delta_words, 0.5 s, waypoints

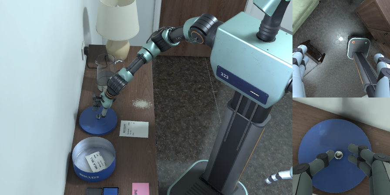R -181 1280 1123, -45 89 0, -31 -16 94, 25, tips 0 -22 145, 12 21 146, -12 21 147. L 480 864 460, 0 100 0, -72 0 69, 126, tips 0 75 145, 12 -74 147, -12 -74 147. Camera 2149, 4 72 70, 100 -6 0

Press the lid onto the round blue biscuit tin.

R left 1 down 31 open 1t500500500i500500500m500500500 L right 0
